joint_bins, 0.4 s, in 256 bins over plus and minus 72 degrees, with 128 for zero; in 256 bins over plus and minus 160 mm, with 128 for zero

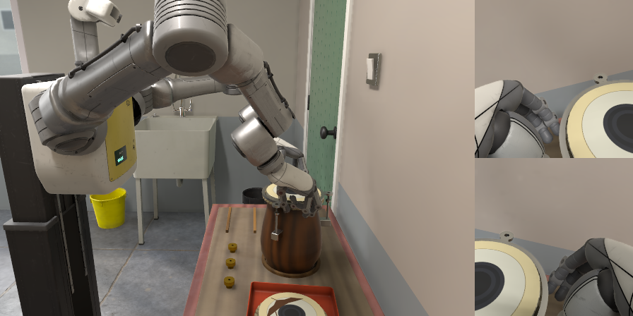R joints 111 57 -115 115 -121 43 -61, 593 -112 223, 2 34 -94, 97 -22 -6, 31, tips 15 28 134, 25 74 136, 7 75 135, -11 43 70. L joints 84 56 -79 113 -123 65 -77, 596 71 222, 1 -33 -94, -98 -19 5, 32, tips 15 -26 134, 25 -75 135, 6 -75 135, -11 -44 71. Torso joints 696. Base. Camera 481 -928 595, -4 96 -28, 100 4 -1

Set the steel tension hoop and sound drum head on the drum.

125 127 129 127 125 128 130 74 128 128 128 128 128 128 128 128 128 128 128 128 126 127 127 127 126 127 129 68 128 125 127 128 130 128 128 130 127 128 128 125 128 128 128 128
